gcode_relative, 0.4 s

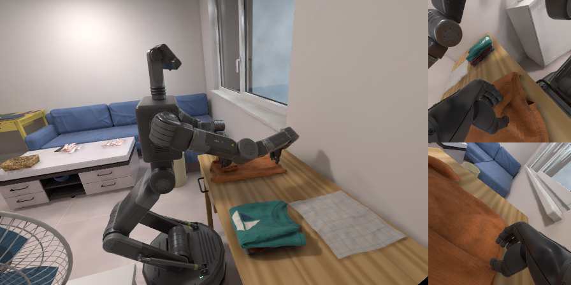R 607 -7 799, 0 3 -100, 8 100 3, 33, tips 15 22 124, 21 71 125, 4 71 125, -13 71 121, -28 73 109. L 298 42 811, 0 0 -100, -1 100 0, 34, tips 15 -23 125, 21 -71 125, 4 -71 125, -13 -71 122, -28 -74 110. Base. Camera 61 -916 1362, 19 90 -39, 97 -23 -7

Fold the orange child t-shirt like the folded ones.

T1 G91 G1 X-3.4 Y1.7 Z23.0 A0.1 B-0.1 C-0.8 S33.2
T2 G91 G1 X1.3 Y12.4 Z23.5 A-0.4 B0.1 C0.0 S33.7
